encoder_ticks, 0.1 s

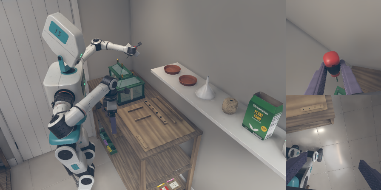R joints 159 73 -129 119 -61 106 -137, 320 -349 342, 0 0 -100, 0 -100 0, 128. L joints 111 56 -112 88 -145 107 60, 541 595 367, 16 92 -36, 71 -36 -61, 33. Torso joints 392. Base. Camera 340 -1297 1159, 12 82 -56, 99 -15 0
3855,2877,576,3401,1350,3250,494,128,3310,2683,774,3046,401,3263,2732,33,392,0,0,2048

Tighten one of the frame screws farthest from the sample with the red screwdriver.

3855,2877,577,3401,1351,3251,494,128,3327,2679,729,3017,405,3266,2807,0,391,0,0,2048
